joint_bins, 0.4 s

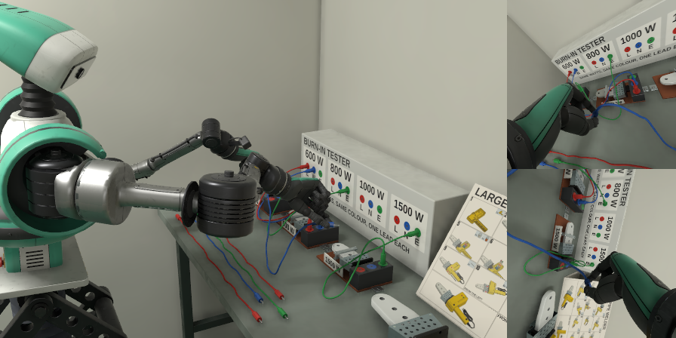R joints 90 39 -98 102 27 -67 19, 610 -148 993, 49 -61 -63, 74 67 -8, 1, tips 14 35 125, 16 58 126, 6 44 67, -10 41 60, -21 41 55. L joints 38 26 -29 105 8 -89 55, 581 181 971, 16 -7 -98, -91 -40 -12, 1, tips 13 -35 124, 16 -59 126, 7 -44 68, -10 -42 61, -22 -41 55. Torso joints 293. Base. Camera -24 -1177 1559, 38 86 -34, 91 -41 -2

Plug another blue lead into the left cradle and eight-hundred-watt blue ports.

128 126 128 125 129 129 127 0 128 128 128 128 128 128 128 128 128 128 128 128 128 128 128 129 128 128 125 129 130 127 0 128 128 128 128 128 128 128 128 128 128 128 128 128 128 128 128 146 131 145
